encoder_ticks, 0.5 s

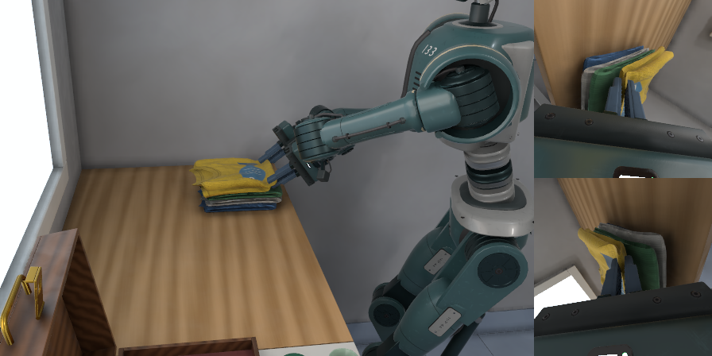R joints 10 40 -25 104 -136 39 92, 527 -204 81, 70 42 -57, -54 -21 -82, 7. L joints 66 -6 -109 85 17 -95 32, 471 -74 81, 80 16 -58, 54 23 81, 7. Torso joints 412. Base. Camera 174 1344 716, 20 -90 -40, -97 -23 2
2163,2508,1760,3236,500,2494,3095,7,2805,1978,803,3013,2237,966,2417,7,412,0,0,2048

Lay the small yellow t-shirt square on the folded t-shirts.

2129,2518,1770,3246,496,2460,3088,6,2789,1964,787,3008,2217,949,2434,5,412,0,0,2048
